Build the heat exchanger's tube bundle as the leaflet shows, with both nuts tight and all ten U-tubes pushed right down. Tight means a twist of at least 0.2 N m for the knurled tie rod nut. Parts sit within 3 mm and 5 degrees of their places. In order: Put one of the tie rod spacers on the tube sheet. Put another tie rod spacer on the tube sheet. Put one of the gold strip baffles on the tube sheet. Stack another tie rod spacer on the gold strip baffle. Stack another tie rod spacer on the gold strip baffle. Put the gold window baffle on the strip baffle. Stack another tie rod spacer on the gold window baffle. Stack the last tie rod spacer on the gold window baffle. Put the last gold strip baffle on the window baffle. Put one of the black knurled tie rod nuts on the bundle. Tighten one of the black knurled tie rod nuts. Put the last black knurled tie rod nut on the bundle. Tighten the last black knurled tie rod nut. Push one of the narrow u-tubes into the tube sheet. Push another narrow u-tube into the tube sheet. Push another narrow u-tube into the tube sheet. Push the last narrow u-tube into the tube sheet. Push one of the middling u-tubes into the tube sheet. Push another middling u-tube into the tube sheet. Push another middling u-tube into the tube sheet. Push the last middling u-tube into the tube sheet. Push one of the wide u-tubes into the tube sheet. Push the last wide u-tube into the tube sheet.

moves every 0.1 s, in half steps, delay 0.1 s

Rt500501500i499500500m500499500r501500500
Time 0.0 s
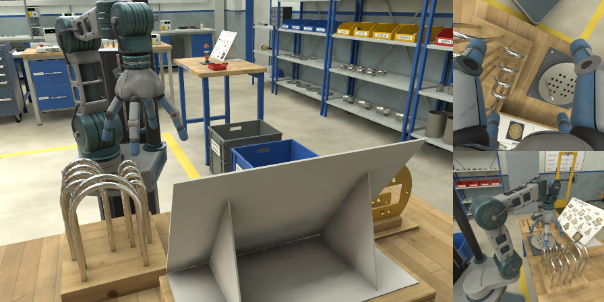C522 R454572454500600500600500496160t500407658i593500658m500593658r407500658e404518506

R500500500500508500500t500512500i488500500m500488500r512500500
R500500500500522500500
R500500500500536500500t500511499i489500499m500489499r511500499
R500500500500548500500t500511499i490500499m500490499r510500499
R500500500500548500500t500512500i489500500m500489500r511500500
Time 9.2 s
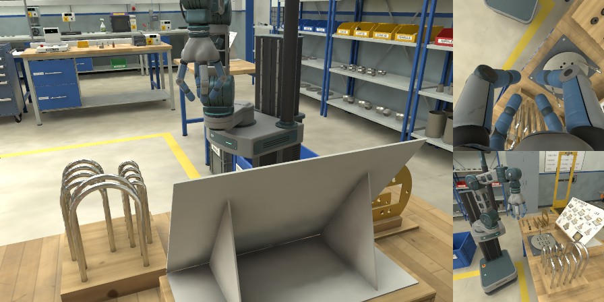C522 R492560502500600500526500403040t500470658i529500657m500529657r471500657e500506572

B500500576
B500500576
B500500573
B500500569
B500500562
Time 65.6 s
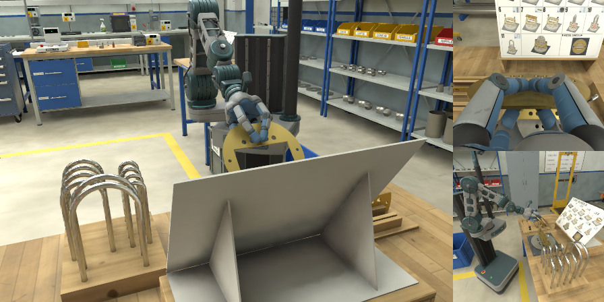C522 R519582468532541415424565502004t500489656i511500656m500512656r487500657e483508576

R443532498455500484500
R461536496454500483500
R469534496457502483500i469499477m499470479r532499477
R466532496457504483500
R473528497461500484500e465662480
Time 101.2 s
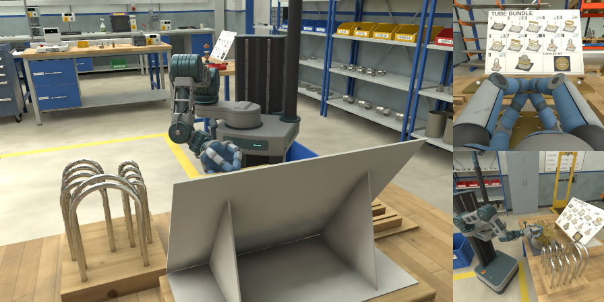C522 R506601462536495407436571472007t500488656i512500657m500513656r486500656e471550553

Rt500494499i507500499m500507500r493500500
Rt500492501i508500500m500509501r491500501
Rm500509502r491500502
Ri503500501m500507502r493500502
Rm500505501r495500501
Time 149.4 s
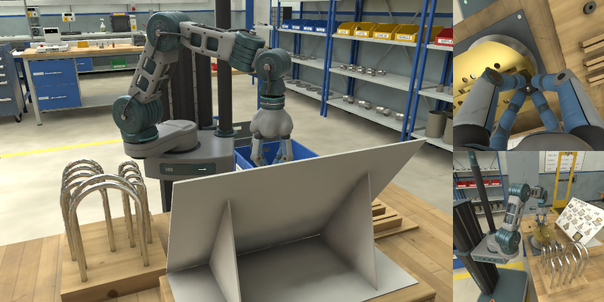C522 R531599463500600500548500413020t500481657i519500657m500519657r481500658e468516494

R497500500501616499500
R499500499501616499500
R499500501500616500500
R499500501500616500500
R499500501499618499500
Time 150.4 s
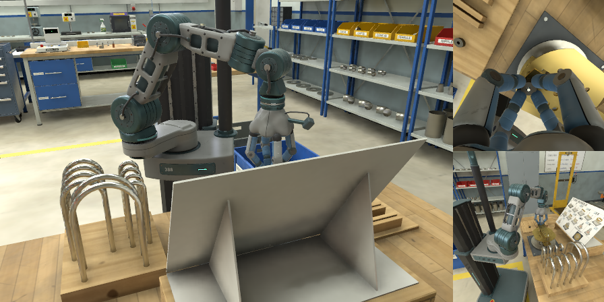C522 R531599463500600500400500503020t500480657i520500657m500519657r481500658e468517494

hold
R499502499500508500500
Ri480499489m501482490r518499489
hold
Rt500506497i489500495m500491495r509500495
Rt500499500i500500501m500500501r500500501
Rt500498500i502500500m500502500r498500500
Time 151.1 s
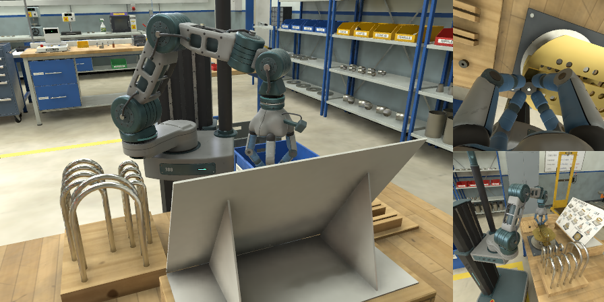C522 R531599463500600500401500515021t500480657i521500657m500520657r481500657e468517494

Rt500496500i504500500m500504500r496500500
hold
Ri503500500
Ri503500500
Ri503500501
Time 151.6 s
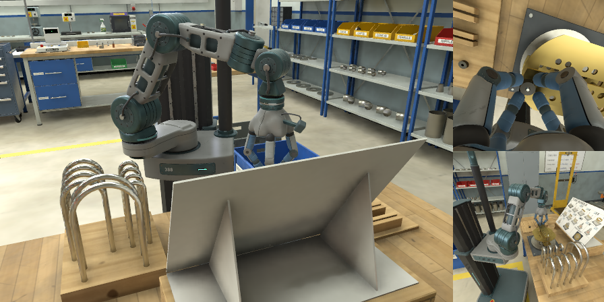C522 R531599463500600500401500516029t500476657i525500657m500524657r477500657e468517494

Rt500501500i503500501m500501500
Rr498500501
hold
Ri503500501
hold
R500496500t500494500i508500501m500506500r490500501
R501470501500496500500t500491500i512500500m500509500r485500500
R503446506500486500500t500492500i509500500r490500500
R502448523500452500500i502500499r497500499
R501466537500416500500i499500500r501500500
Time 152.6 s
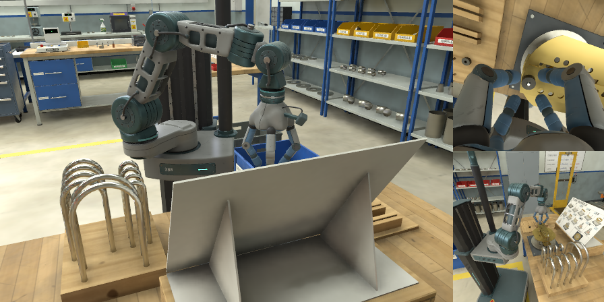C522 R531592464500600500400500507045t500468657i536500658m500532657r465500658e466515495

R504478545500396500500i498500500
R505484547500392500500
R512494549500390500500
R521506546500390500500e512504510
R541524544501392501500e534514504
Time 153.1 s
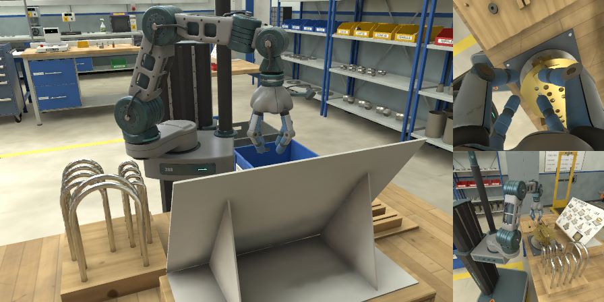C522 R533587476500600500437500422047t500467657i534500657m500533657r466500658e465513499

R558542542501392501500
R576560541500392500500
R588574539500392500500
R593580539500392500500
R595584538501394499500
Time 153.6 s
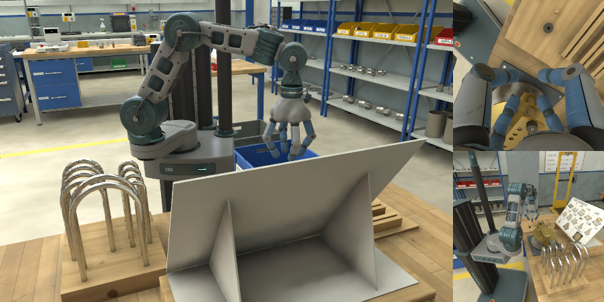C522 R551602487499600500531500405047t500467657i534500657m500533657r466500658e485520499

R586592535500410497500
R574594530500430497500
R552582521499458499500e561552507
R531564510500484497500e535542503
R511534503500498497500e514520501
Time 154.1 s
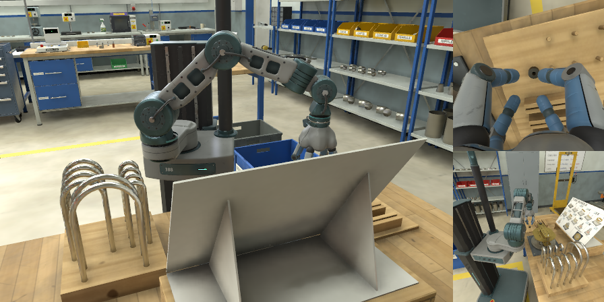C522 R570625495499600500582501443047t500467657i534500657m500533657r466500658e505532499

R503512500e500502500
hold
R499498499
hold
R500510500t500504500i495500500m500496500r506500500
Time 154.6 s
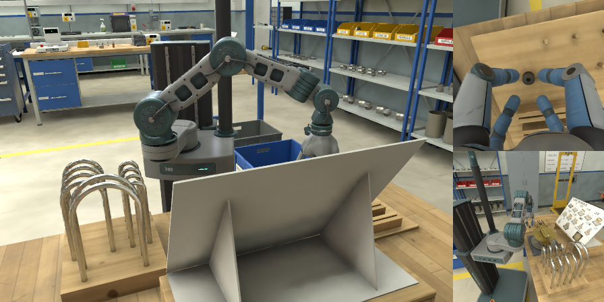C522 R571627495500600500582500443047t500467657i534500657m500533657r466500658e505533499

R500526500
R499538499t500504501i495500500m500496501r506500500
R499542499t500504501i495500500m500496501r506500500
R500532500t500505500i495500500m500495500r506500500
Rt500506500i495500500m500494500r506500500
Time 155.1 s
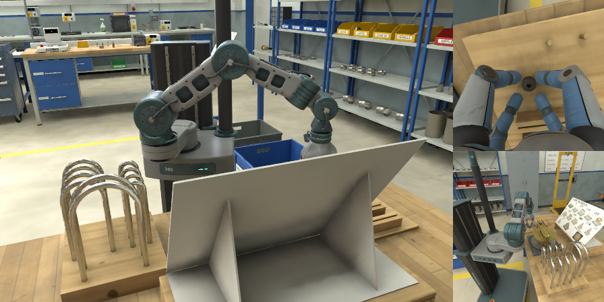C522 R571636495499600500582500443036t500473658i527500657m500528658r474500658e508536499

R500502500t500506500i495500500m500494500r506500500
Rt500505500i495500500m500495500r506500500
Rt500506500i495500500m500494500r506500500
Rt500501500i499500500m500494500r501500500
Rt500503498i495500498m500495498r506500497
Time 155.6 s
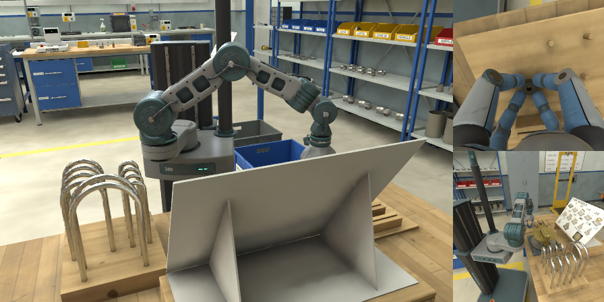C522 R571636495500600500582500442022t500480658i522500658m500521658r480500659e508536499

Rt500508495i487500493m500488493r513500493
Rt500513493i480500490m500482490r520500489
R499496501t500513493i480500489m500480489r521500489
R499470501500498500500m500481490r520500489
R496438498500492500500t500512494
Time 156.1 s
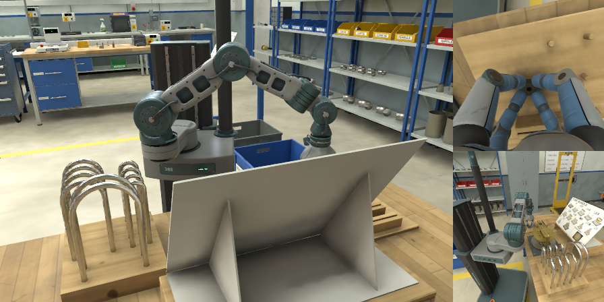C522 R571635495500600500582500443019t500481657i520500657m500520657r482500657e507535499

R483410491500468500500
R468394480500440500500
R452392471500414500500
R442396466501396501500
R436400463500390503500
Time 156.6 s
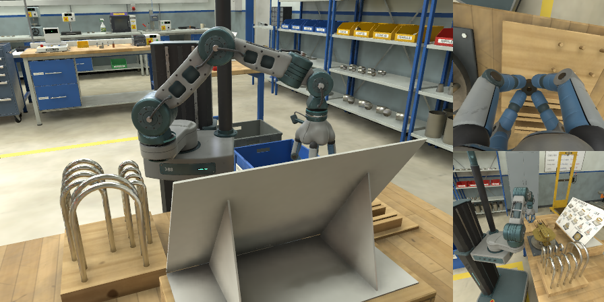C522 R565613492501600500598499479019t500481657i520500657m500520657r482500657e496525499

R431406458500390503500e429466494
R417422448499392501500e421472497
R402440438499396501500
R391462432500408503500
R388480429500418503500
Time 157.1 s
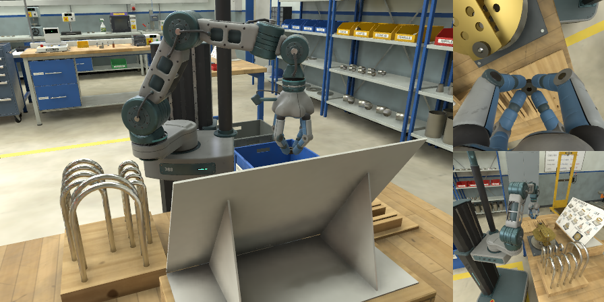C522 R541590477501600500565500576019t500481657i520500657m500520657r482500657e470513497

R387488427500422503500
R384492427500424500500
R383498431500430500500
R382506437499438501500
R384514441499446501500
